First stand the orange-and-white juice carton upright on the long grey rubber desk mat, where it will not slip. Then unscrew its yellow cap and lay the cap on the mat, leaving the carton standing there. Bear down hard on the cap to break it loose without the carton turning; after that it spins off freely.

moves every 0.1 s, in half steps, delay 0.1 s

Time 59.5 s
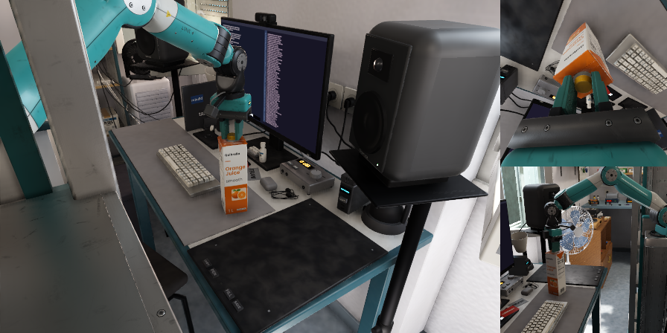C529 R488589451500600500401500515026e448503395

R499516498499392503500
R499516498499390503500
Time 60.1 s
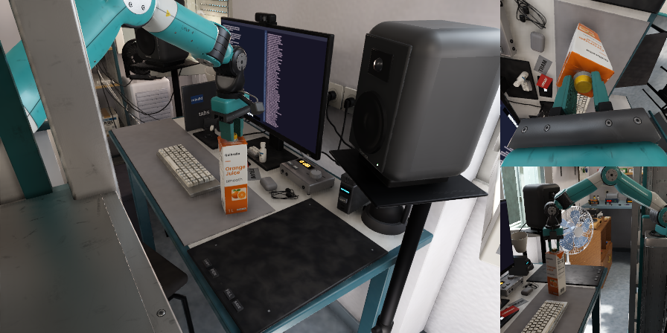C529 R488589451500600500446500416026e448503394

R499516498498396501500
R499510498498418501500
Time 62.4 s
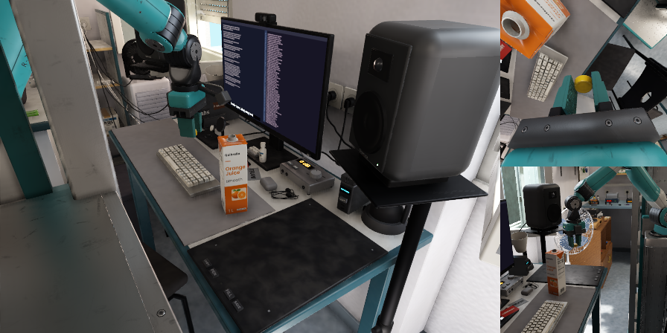C529 R462582438500600500468500405026e433485384

R471574486500538500500
R482594492500536500500
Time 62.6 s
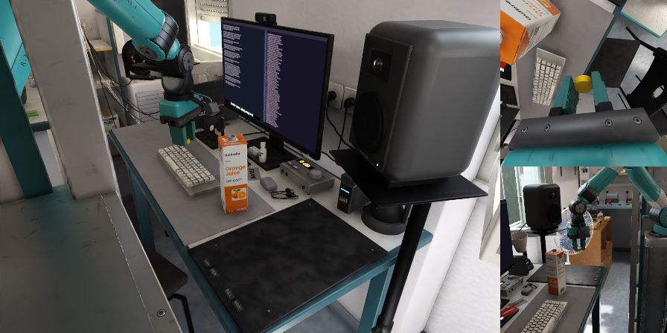C529 R458588436500600500455500411026e432485385

R492602497500534500500
R500610500500530500500
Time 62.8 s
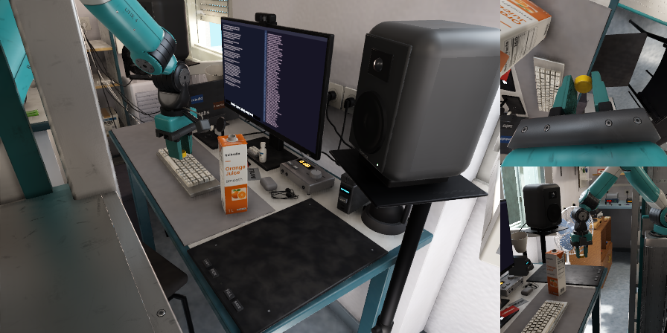C529 R455600435500600500441500419026e434491392

R502610499500526500500
R500606500500516500500
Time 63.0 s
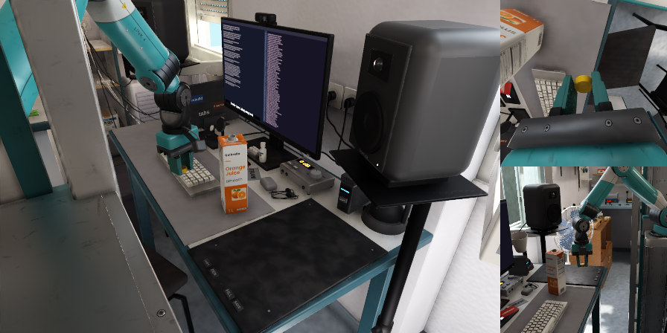C529 R455611435500600500433500426026e437498397

R500608500500508500500
R500602500
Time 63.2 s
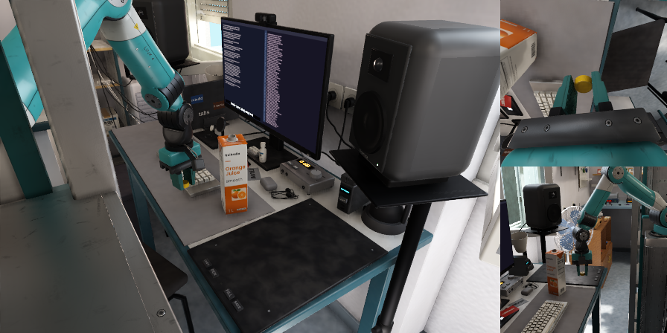C529 R455620435500600500430500429026e438502400

R500594500
R499578498
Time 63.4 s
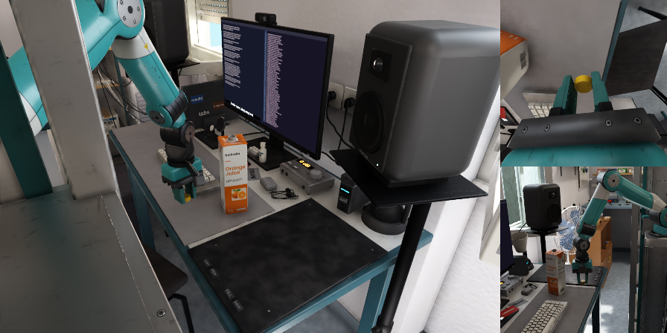C529 R455631435500600500429500430026e441510405

R500562500
R500544500
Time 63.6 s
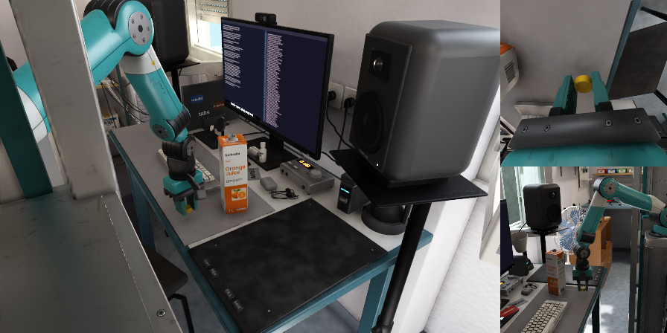C529 R455639435500600500429500430026e442518408

R500528500
R499512498
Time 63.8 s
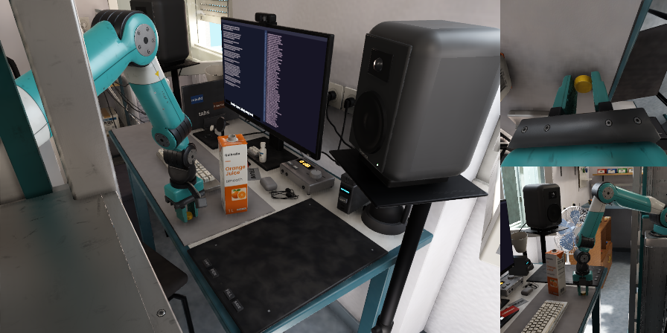C529 R455645435500600500429500430026e443523410

R500504500
hold
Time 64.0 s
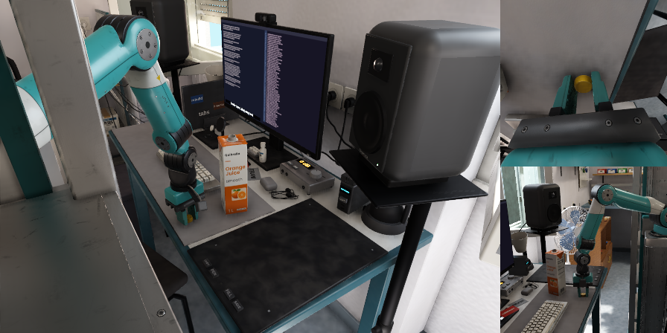C529 R455646435500600500429500430026e443523410

hold
R500500500500500500526
hold
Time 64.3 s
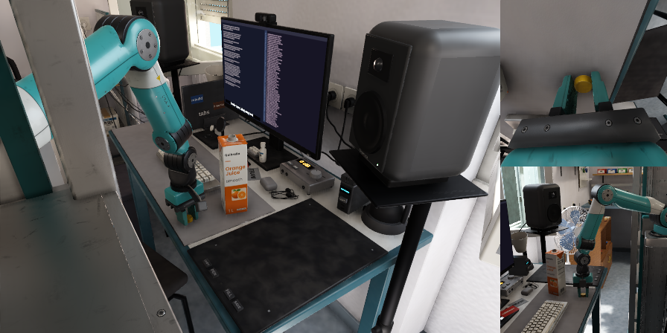C529 R455646435500600500429500430026e443523410

hold
hold
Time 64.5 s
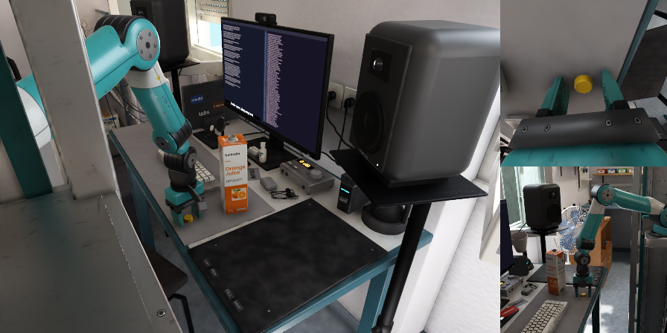C529 R455646435500600500429500430052e443523410

R500492500
R500478500
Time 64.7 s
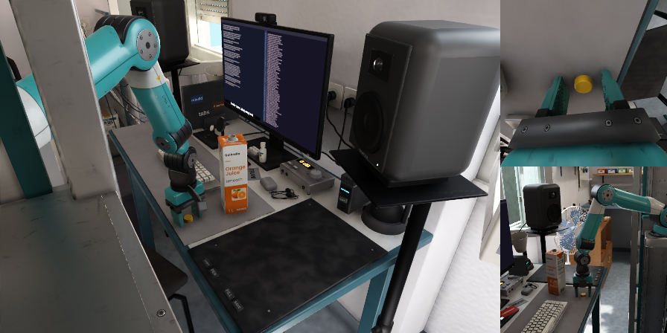C529 R455646435500600500429500430052e443523410

R499454498500500500508
R497428499
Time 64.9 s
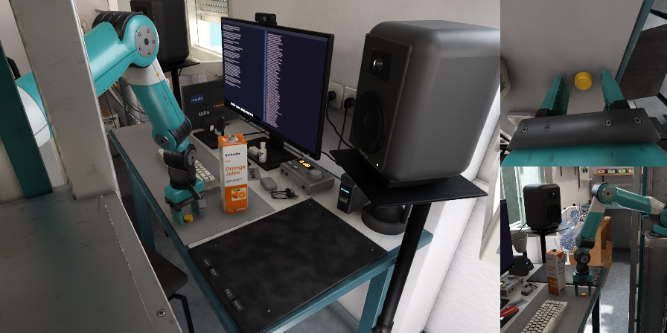C529 R455642435500600500429500430060e443519409

R492408497500500500505
R484398493
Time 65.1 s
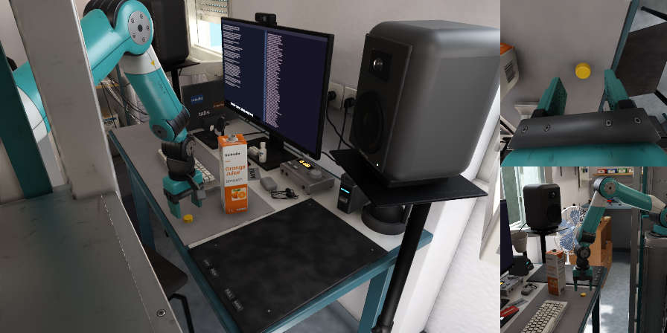C529 R455635435500600500429500430065e442516407

R476398488500500500504
R473402487
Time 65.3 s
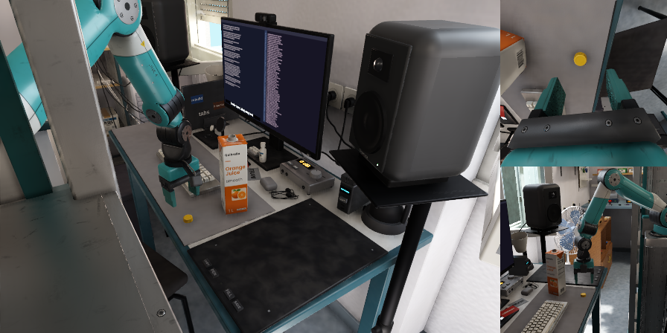C529 R453624434500600500429500430069e439507403

R477422490
R484444491
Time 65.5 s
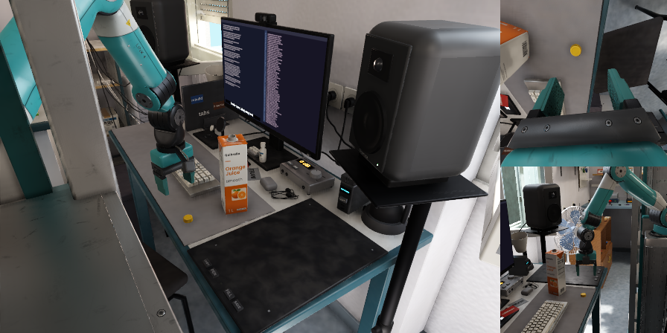C529 R450615433500600500429501430069e435499398

R490470495
R496488500
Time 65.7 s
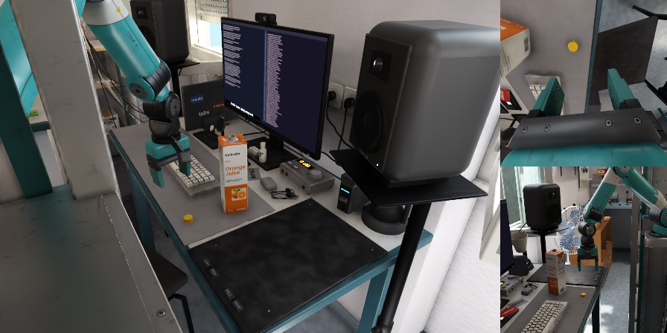C529 R449609432500600500429501430069e433494395

R498498501
hold
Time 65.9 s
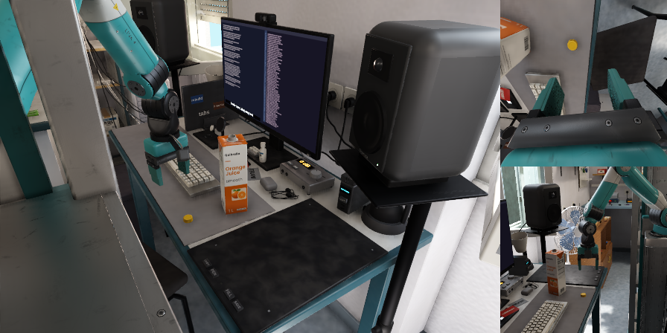C529 R448609432500600500429500430069e432493394

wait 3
R500502500
hold
hold
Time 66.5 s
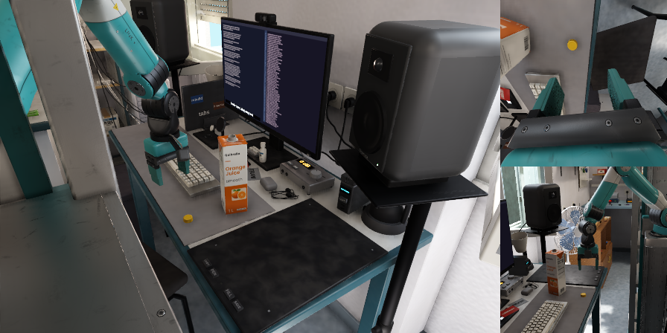C529 R448609432500600500429500430069e432493394

hold
hold
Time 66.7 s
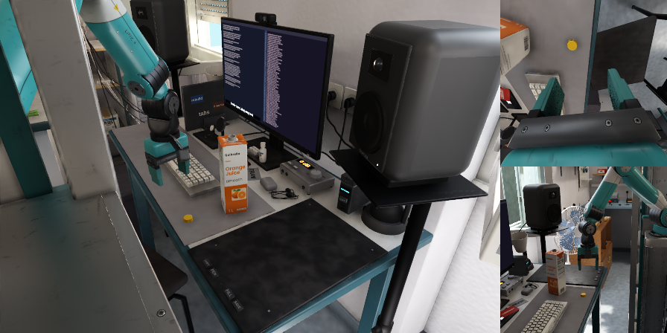C529 R448609432500600500429500430069e432493394

hold
hold
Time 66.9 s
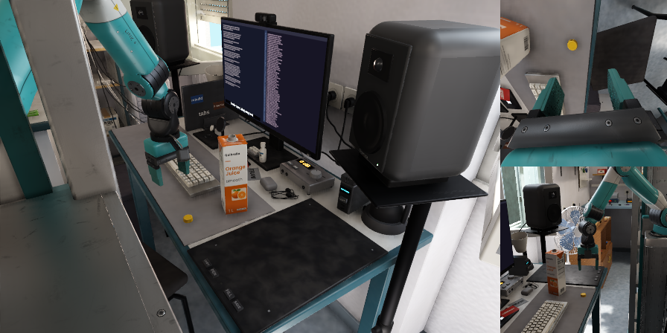C529 R448609432500600500429500430069e432493394

hold
hold
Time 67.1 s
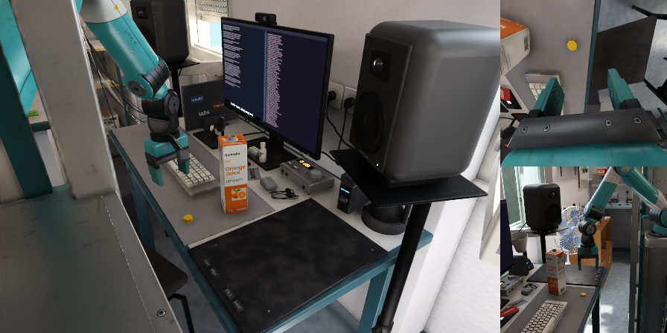C529 R448609432500600500429500430069e432493394

hold
hold
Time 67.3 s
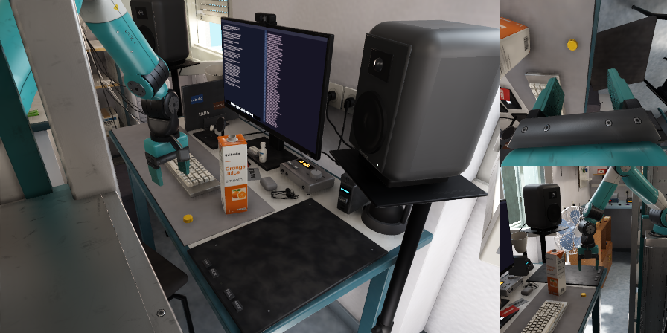C529 R448609432500600500429500430069e432493394

done
